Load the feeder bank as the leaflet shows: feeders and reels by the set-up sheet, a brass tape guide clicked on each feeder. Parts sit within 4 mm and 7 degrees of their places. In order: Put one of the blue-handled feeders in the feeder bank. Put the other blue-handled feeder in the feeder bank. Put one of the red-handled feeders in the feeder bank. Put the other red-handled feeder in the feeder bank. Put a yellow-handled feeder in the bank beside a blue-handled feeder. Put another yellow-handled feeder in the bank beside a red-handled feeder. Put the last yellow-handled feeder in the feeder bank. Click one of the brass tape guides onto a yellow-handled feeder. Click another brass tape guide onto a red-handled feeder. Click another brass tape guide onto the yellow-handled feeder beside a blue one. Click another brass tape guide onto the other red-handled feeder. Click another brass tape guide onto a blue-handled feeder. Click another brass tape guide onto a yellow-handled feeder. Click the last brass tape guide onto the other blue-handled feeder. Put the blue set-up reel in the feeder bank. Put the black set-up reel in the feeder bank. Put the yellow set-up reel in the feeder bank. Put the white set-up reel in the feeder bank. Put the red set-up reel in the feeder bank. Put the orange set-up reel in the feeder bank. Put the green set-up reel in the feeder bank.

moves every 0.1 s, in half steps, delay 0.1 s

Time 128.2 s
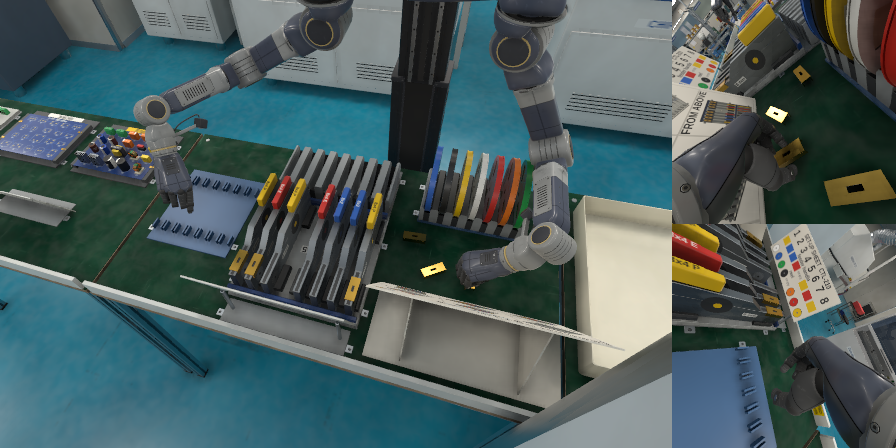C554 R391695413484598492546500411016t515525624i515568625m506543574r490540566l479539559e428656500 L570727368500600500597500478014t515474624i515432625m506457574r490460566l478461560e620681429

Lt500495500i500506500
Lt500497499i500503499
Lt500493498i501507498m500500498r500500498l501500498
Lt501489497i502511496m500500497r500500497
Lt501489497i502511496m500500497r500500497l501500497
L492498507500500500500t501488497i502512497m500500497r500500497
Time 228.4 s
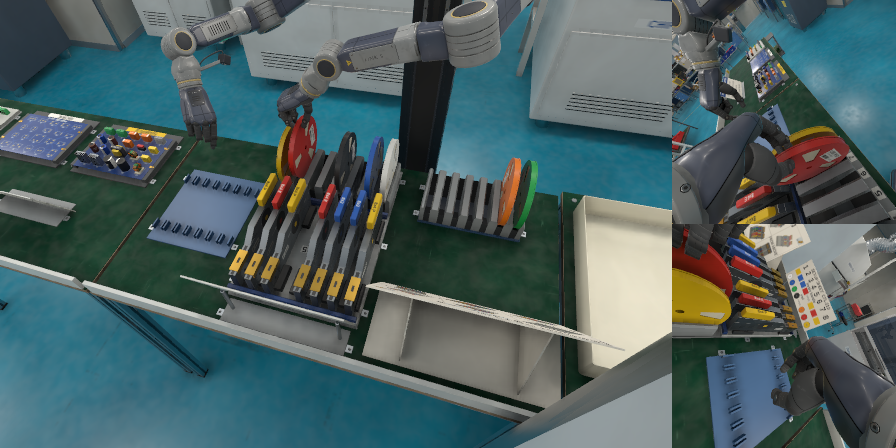C554 R405678453484598492545500411016t515525624i515568625m506543574r490540566l479539559e443639540 L464678463500600500595500469009t515466624i523442625m506441625r490457556l478458551e556600423

L504534501e494518506
L505524503
L505512503
hold
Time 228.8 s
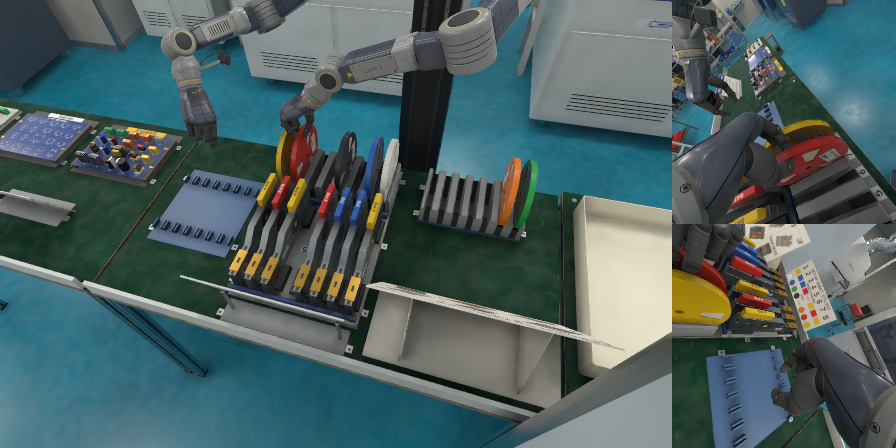C554 R405678453484598492545500411016t515525624i515568625m506543574r490540566l479539559e443639540 L464684463500600500595500469009t515466624i523442625m506442625r490457556l478458551e555604424

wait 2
Lt501491497i500505498m500504498
L502498501t500497499i500502499m500501499
Lt500501500i500499500m500499500
L502494501t500502500i499498500m500498500
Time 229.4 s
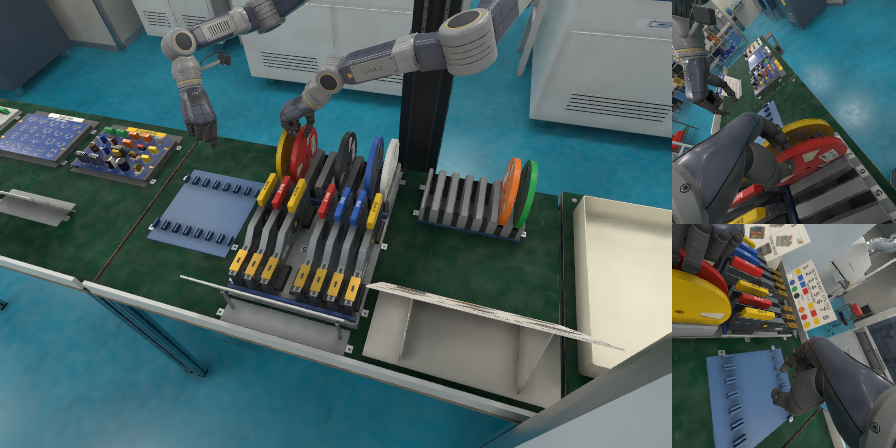C554 R405678453484598492545500411016t515525624i515568625m506543574r490540566l479539559e443639540 L464685463500600500595500469010t515467624i524442625m506442624r490457556l478458551e555604424

L503478503t500503500i500497500m500497500
L504460501i500497500m500497500
L516448497t500501500m500497500r500501501l500501501
Re499500498 L533444492i500498500r500500503e527458479
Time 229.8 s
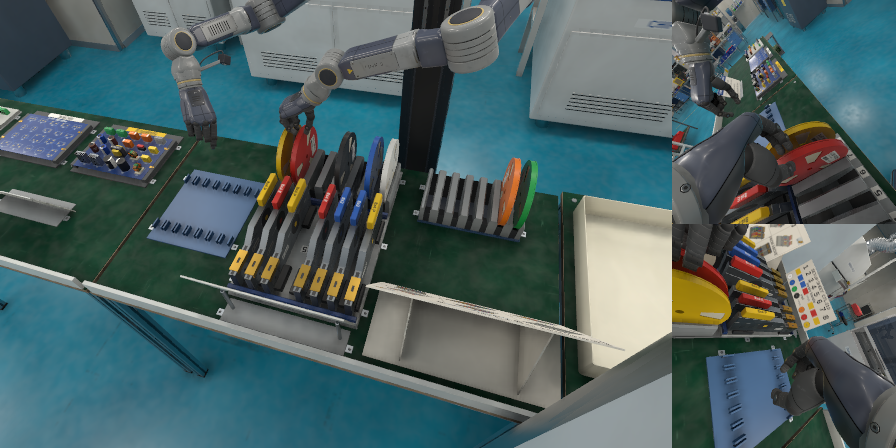C554 R405678453484598492545500411016t515525624i515568625m506543574r490540566l479539559e443639540 L464680463500600500595500469016t515470624i523439625m506438625r490457556l478458551e556602424

L559460482i500498500r500502506l500501504e546458471
Re499500498 L584480474r500501503e566468463
L598492472m500499501r500503504l501501506e578476461
L601494469r500502503e584476466
